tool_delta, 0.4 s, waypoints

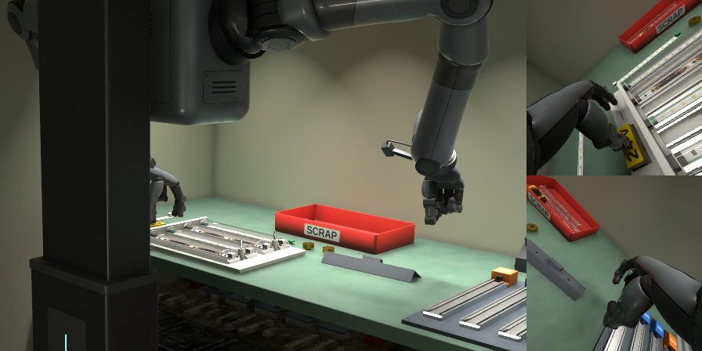R 353 340 1512, -1 100 -1, 51 1 86, 19, tips 17 22 107, 26 71 109, 6 44 74, -13 40 67. L -233 415 1879, 4 100 3, -66 5 -75, 65, tips 18 -7 125, 27 -88 125, 6 -88 125, -13 -40 67. Base. Camera 1331, 0 16 99, 100 -2 0

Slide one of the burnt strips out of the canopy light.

R500500499t500500500i500500500m500500499r500500500 L501499489504500500501t499501499i500501500m500500500r500500500
